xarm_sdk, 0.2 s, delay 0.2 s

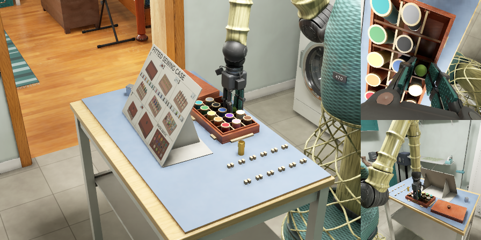R 484 -251 67, 0 0 -100, -99 13 0, 34. Base. Camera 1631 1027 1032, -49 -70 -51, -81 59 -3
arm.set_servo_cartesian([483.7, -250.9, 67.3, 179.9, 0.0, -97.7])
arm.set_gripper_position(260)
base.move(0.0, 0.0, 0.0)

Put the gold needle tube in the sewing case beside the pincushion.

arm.set_servo_cartesian([485.2, -248.3, 87.1, 179.8, -0.1, -97.6])
